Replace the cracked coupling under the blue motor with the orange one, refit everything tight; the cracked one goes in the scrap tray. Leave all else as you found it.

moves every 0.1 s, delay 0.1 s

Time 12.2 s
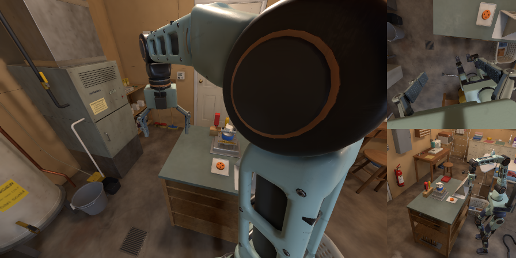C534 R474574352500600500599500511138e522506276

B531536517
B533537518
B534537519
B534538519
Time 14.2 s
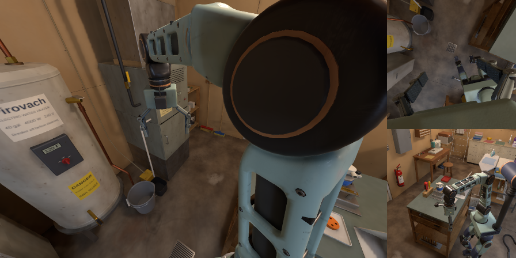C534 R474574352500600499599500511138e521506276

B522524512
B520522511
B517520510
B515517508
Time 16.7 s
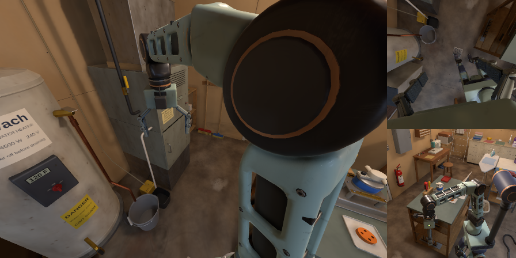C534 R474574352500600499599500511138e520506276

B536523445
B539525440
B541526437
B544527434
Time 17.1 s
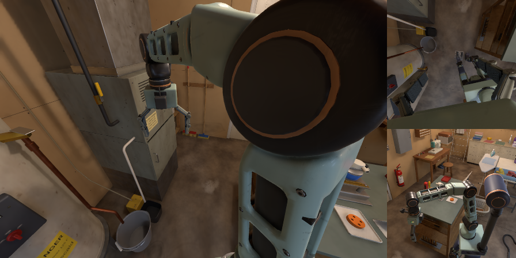C534 R474574352500600499599500511138e521506275

B546528430
B549530426
B551531423
B552532422
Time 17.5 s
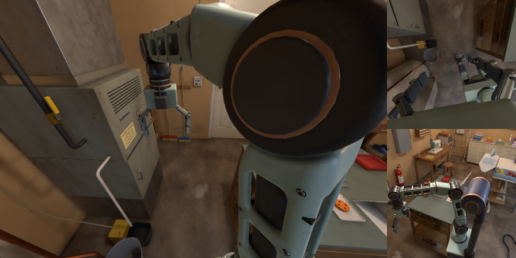C534 R474574352500600500599500511138e521506275

B552532421
B555533417
B556533416
B555533417
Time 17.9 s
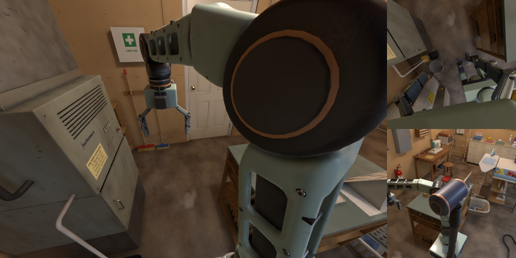C534 R474574352500600499599500511138e521506274

B556533416
B556533415
B556534415
B556534416
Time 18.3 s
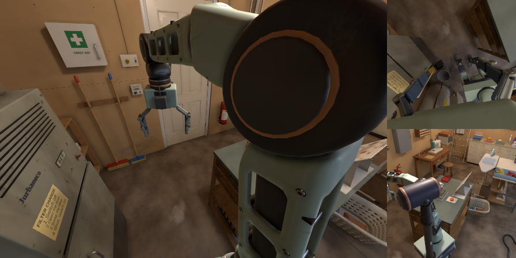C534 R474574352500600499599500511138e521506274

B556534416
B555533417
B554532419
B552531421
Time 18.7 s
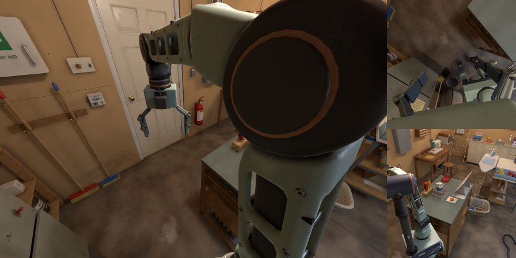C534 R474574352500600499599500511138e521506274

B550530424
B548530427
B547529429
B545528432
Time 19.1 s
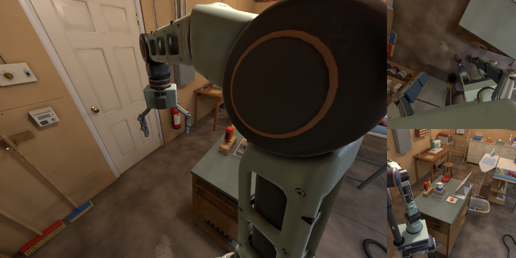C534 R474574352500600499599500511138e521506275

B541526438
B539524440
B536522445
B533521449
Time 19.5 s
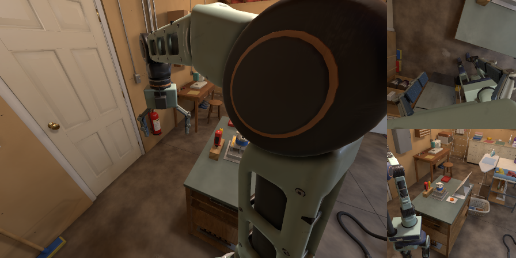C534 R474574352500600499599500511138e521506275

B530520454
B527518458
B523516464
B520514468
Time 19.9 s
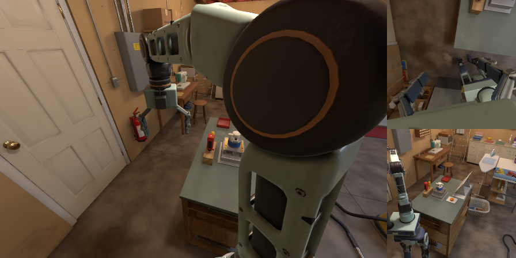C534 R474574352500600499599500511138e520506276

B517511473
B513509479
B509506486
B506504491
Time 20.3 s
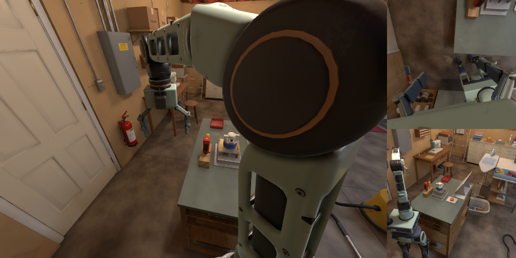C534 R474575352500600499599500511138e520506276

hold
hold
hold
hold
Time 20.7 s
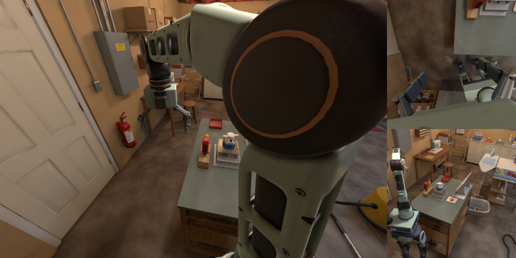C534 R474574352500600499599500511138e519506277

hold
R508507510502501500460
R516516521503503500460
R523523531505505500460
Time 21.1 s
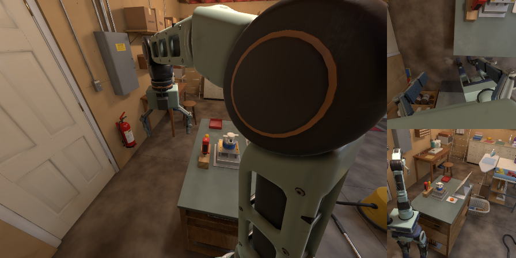C534 R476576355500600501600500509135e520506277

R527527536506505500460
R529528537507505500460
R530528538507506499500
R530528539507506499500
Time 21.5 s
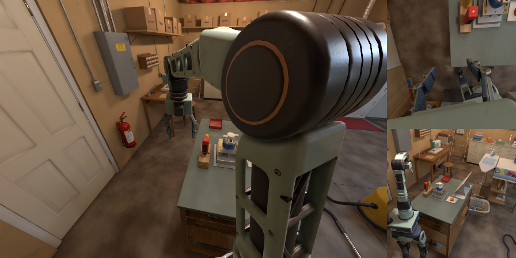C534 R488588370501600510600499501082e520507282

R529528539507506500500
R530529539507506500500
R530528538507506500500
R528528538507505499500
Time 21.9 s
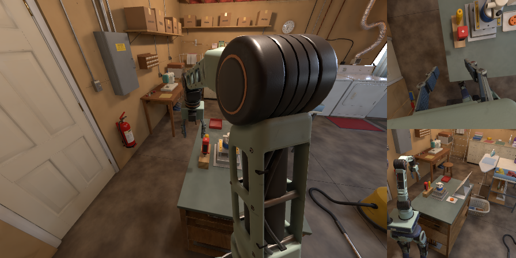C534 R501601387502598518600499492078e519510290

R529529538508505499500
R529528538508506500500
R528527536507506500500
R521523528505504500500
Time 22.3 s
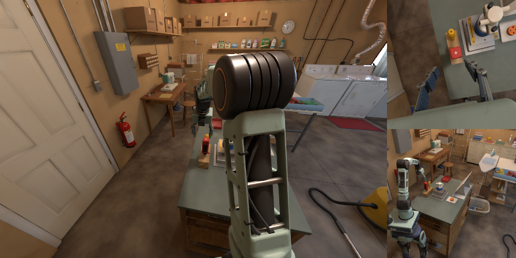C534 R514613403505596527599499483078e519514301

R513518519504502500500
R506509509
hold
R500500500
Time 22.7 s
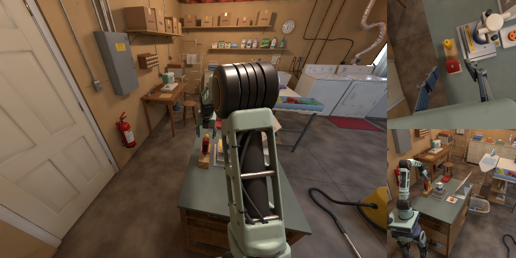C534 R519620410506595531598500481078e519518308

hold
R500502500
R499511501501501500500
R499522502
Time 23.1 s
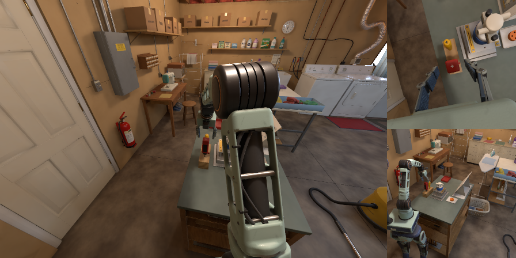C534 R519621410506595532598500480078e519518308

R499532501500501500500
R500538500
R500539500500500500500
R500539500
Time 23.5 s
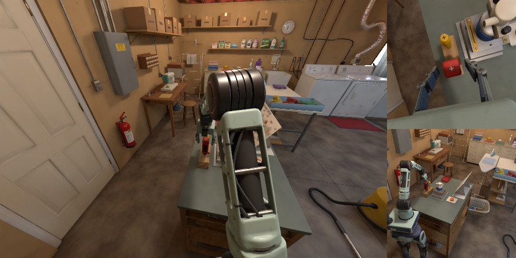C534 R519635411507595532598500479078e518522313

R500540499
R499538499
R499530500
R497522500
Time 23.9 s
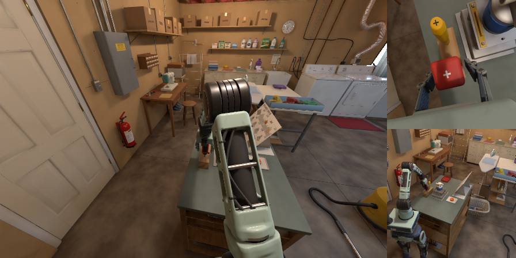C534 R519652410507595531598500479078e516528321

R495511501
R492503501
R491499502
R492499502
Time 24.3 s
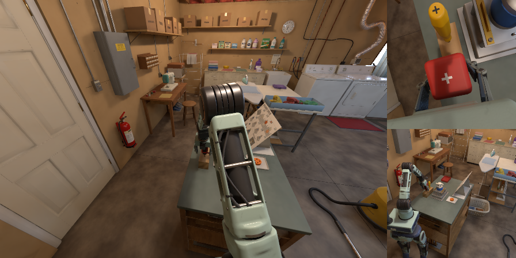C534 R517656411507595532598500479078e514531323

R494500501
R497500500
hold
R500500500
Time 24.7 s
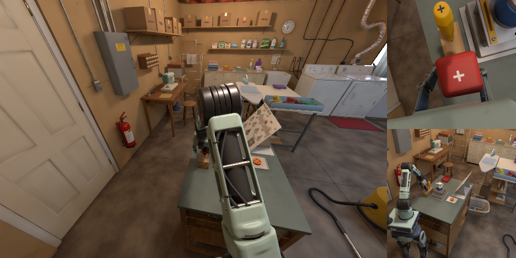C534 R515656411507595532598500479078e513532323

R501499500
R506495499
R510490498
R511486498500501500500
R508486499
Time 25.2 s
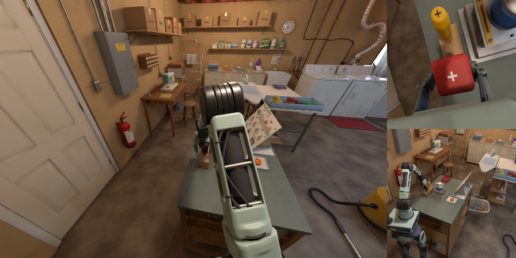C534 R517654411507595532598500479078e515530322

R504491499
hold
R500500500
R500500501500500500460
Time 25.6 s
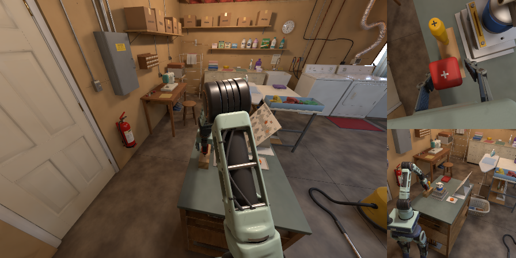C534 R519650410507595532598500478078e516528320

R500500500500500500460
R500500500500500500460
R500500500500500500460
R500500500500500500460
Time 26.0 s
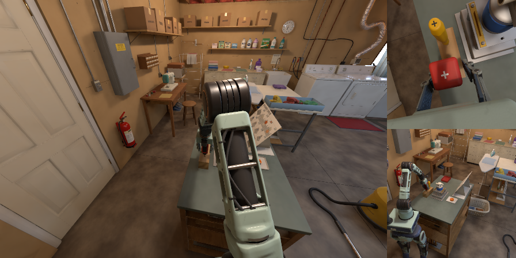C534 R519650410507595532598500478058e516528320

R500500500500500500460
R500498500500500500490
R500488500500500500490
R500475500500500500490
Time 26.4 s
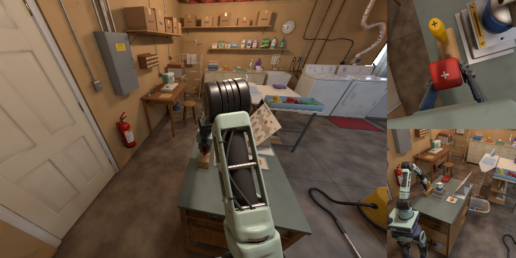C534 R519650410507595532598500478041e516528320

R500464500
R500462500
R500466500
R500474500
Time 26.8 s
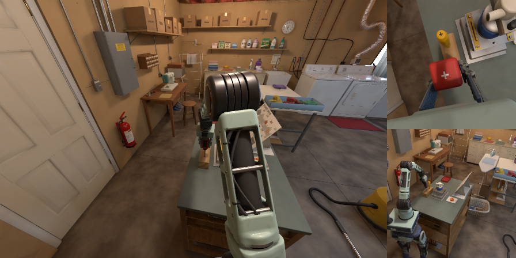C534 R519637410507595532598500478041e517523314

R500486500
hold
R500499500
hold
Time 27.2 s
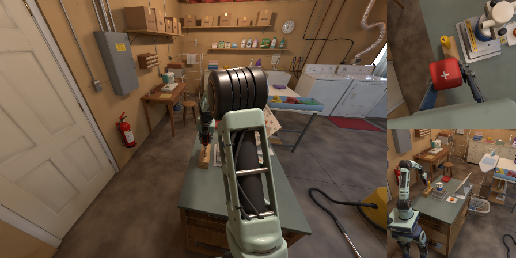C534 R519630410507595532598500478041e518521312

R502498500
R509495502
R519491504
R530486506500499500500
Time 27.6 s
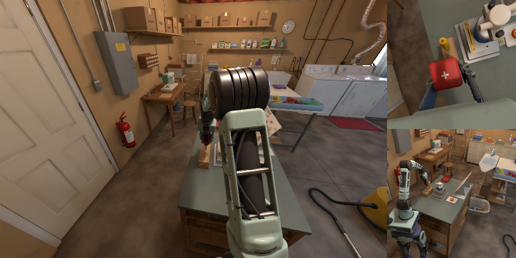C534 R522629411507595532598500478041e519521312

R537483508
R540481509500499500500
R540482509
R536485507501499500500
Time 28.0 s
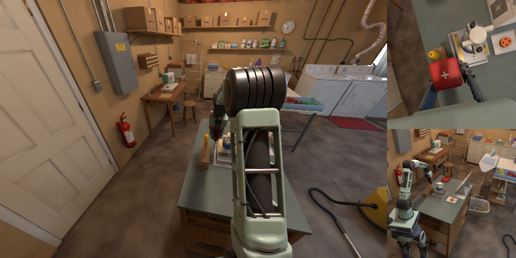C534 R538622415506595531598500480041e526520312

R529490506
R518499504500499499500
R507508501
R501508500
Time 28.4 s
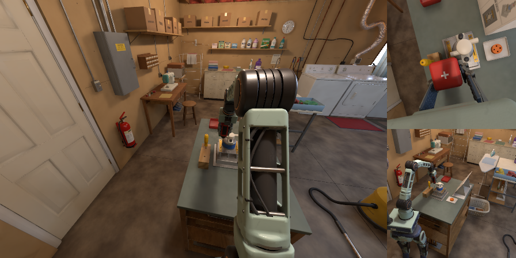C534 R548620417506595531598500481041e531521313

hold
hold
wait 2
R499501499
R497503499501500500500
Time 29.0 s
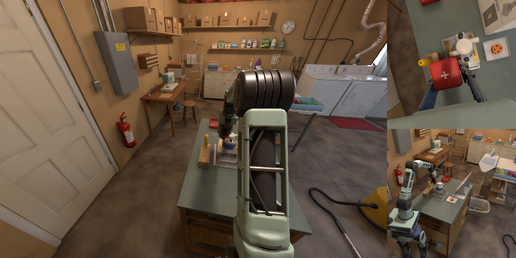C534 R548621417506595531598500481041e532522314

R497504498
R497504498
R498504499
R499505500
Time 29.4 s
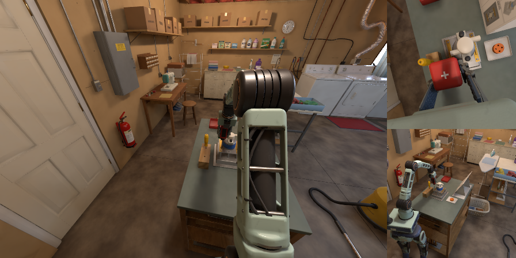C534 R547623416506594532598500481041e531522314

R500507500
R500509499
R500510500
hold
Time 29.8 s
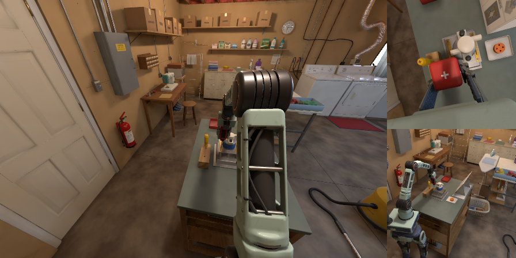C534 R547625417506594533598500481042e531522315

hold
hold
hold
hold
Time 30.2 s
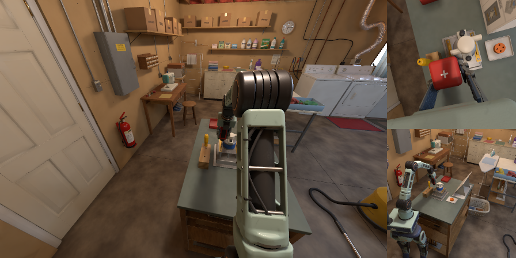C534 R547625417506594533598500481041e531522315

hold
hold
hold
hold
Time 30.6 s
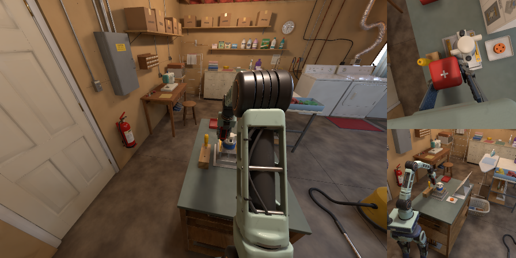C534 R547625417506594533598500481041e531522315

hold
hold
hold
hold
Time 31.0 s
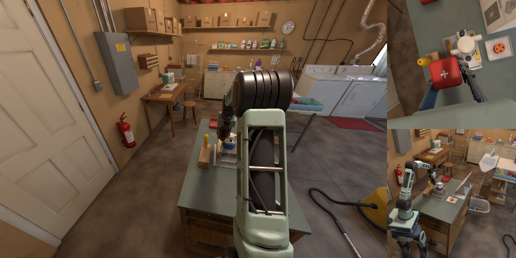C534 R547624417506594533598500481041e531522315

hold
hold
hold
hold
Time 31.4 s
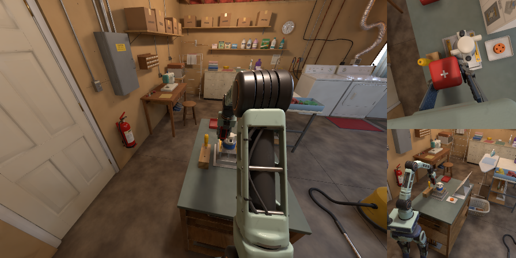C534 R547624417506594533598500481041e531522315

hold
hold
R501511500499500501500
hold
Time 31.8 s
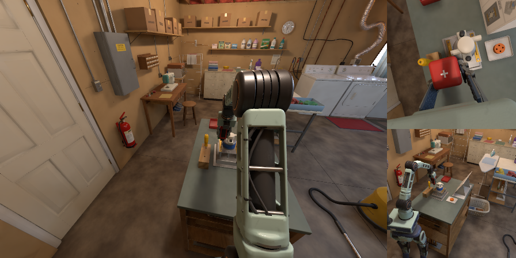C534 R547624417506594533598500481041e531522315

R500511500
hold
hold
hold
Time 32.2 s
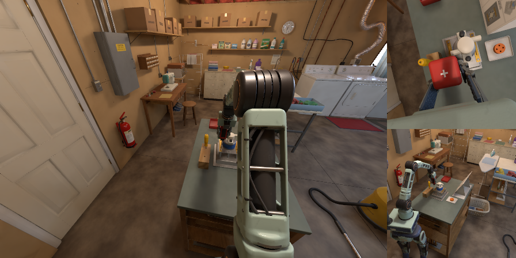C534 R547624417506594533598501481041e531522315

hold
hold
hold
hold
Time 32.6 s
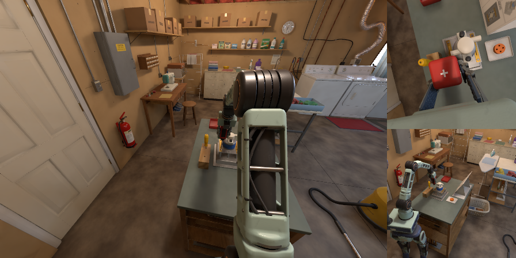C534 R547624417506594534598501481041e531522315

hold
hold
hold
hold
